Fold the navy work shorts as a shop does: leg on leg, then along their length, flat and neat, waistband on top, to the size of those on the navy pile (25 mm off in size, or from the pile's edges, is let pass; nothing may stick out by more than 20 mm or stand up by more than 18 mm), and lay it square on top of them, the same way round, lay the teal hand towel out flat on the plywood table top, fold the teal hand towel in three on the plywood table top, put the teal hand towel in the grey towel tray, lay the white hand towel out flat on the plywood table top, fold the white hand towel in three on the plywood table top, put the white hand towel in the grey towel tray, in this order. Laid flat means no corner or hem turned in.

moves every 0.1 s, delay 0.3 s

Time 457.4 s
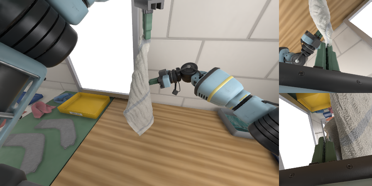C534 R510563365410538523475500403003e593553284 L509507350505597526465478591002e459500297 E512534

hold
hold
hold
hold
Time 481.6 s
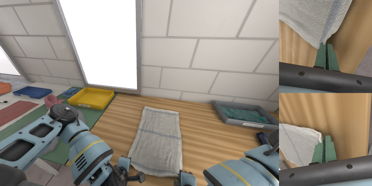C534 R550647286512581558483559421003e606563277 L488647300512581558483559421002e425573312 E512534

hold
E494508
E480530
E463555
E453570
E458562
L500501500
hold
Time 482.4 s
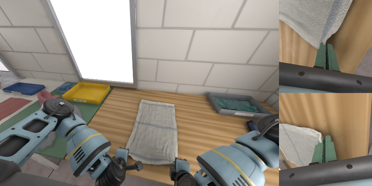C539 R546645290509581559488559420003e603561284 L484644300509581558489559420002e419571308 E508540

L500500500
hold
hold
hold
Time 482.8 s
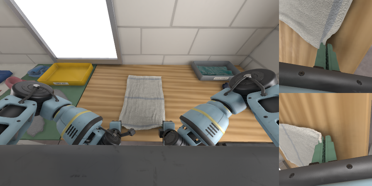C551 R537640298500581559500559419003e594557300 L474641299500581559500559419002e409567297 E500552

hold
R500499501499500500510 L500500501500500500510
R500498503499500500517 L500499503500500500518
R500497505 L499497505
R500497505500500500506 L499497505500500500506
R501497504 L500498504
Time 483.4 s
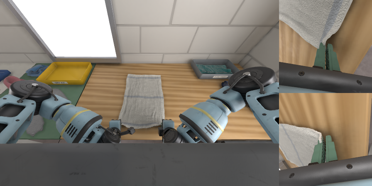C552 R537640298500581559500559419004e594556300 L474640299500581559500559419004e409567297 E500552

R501498503 L500498503
hold
hold
hold
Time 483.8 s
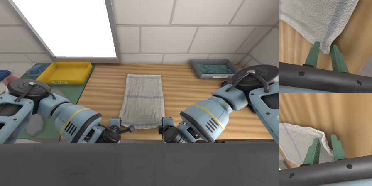C552 R537639300500581559500559419026e595554300 L473639301500581559500559419026e408565297 E500552

R499500492496500500500 L500500492496500500500
R499500484492500500503e500496501 L501500484492500500503e501497501
R500500480489500500500 L501499480489501500500
R500498481487500500500e509495497 L501497480487501500500
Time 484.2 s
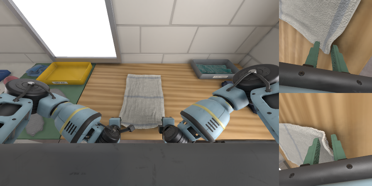C552 R537639300500581558500558419026e595554300 L473639301500581559500559419026e408565297 E500552

R500490486485500500500e514487495 L501490485485500501500
R500482491485500500505e514476496 L502482491485500501505
R500478496486500500500e512471496 L502478496486500500500
R499478498487500500503e511471496 L502478499487500500500
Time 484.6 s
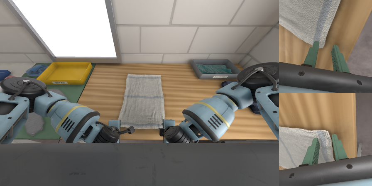C552 R537638292500590543500543410029e597552300 L474638293500590544500544410029e407563297 E500552

R499478502488500500500 L503478502488500500500
R500479505489501500500 L502479505489500500504
R500483505491500500500 L502484505491500500500
R499488504494500501500 L502489505494500500500
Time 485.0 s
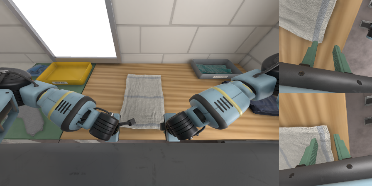C552 R537629291500597525500525403037e602541298 L475628292500597525499525403034e404554298 E500552

L501494503
R500498501499500500500 L500498501
hold
hold
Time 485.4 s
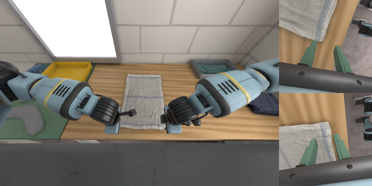C552 R536622293500599514500514401037e605533296 L476622294500599514499514401038e402548297 E500552

hold
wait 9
R500507500499501500500 L500506503499500500500
R500514500498502500500 L500514507498501500500
R499522501498503500500e494512505 L500522509497503500500
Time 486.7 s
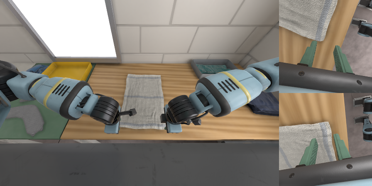C552 R537622293500599513500513401037e605533295 L476622293500599514499514401038e402548297 E500552

R499526501498503500500 L500526509497503500500
R499529501498502500500 L500528507498502500500
R500528501498502500500 L500528504499502500500e505513500
R500523501 L500523501
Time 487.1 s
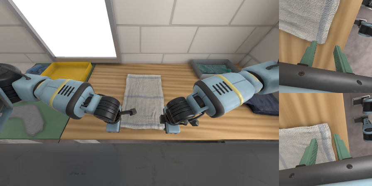C552 R536627293500599511497511401037e604536296 L476627296500599511497511401038e402550297 E500552

R500516501 L500516500
R500509500 L500508500
hold
L500500500
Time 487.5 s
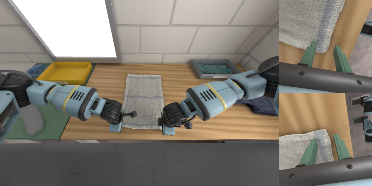C552 R536639293501600508495508400037e602545298 L475639298500600509495509401038e403556297 E500552

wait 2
R500501500 L500501500
R500502500 L500502500
R500502500 L500503500
R500502500 L500503500
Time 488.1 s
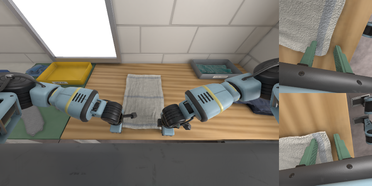C552 R536641293501600508495508401037e602546298 L476641298500600509495509401038e404558297 E500552

R500503500 L500503500
R500503500 L500502501
R500503501 L500502501
R500503501 L500503501
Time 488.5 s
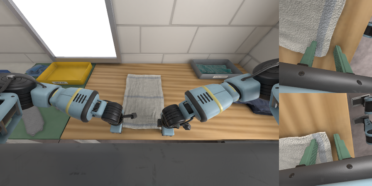C552 R536642293501600508495508401037e601547298 L476642298500600509495509401038e404558297 E500552

R500503500
R501503500500500500497 L500503500500500500495
R501503501 L500503501
R501503503501500500496 L500502502500500500492
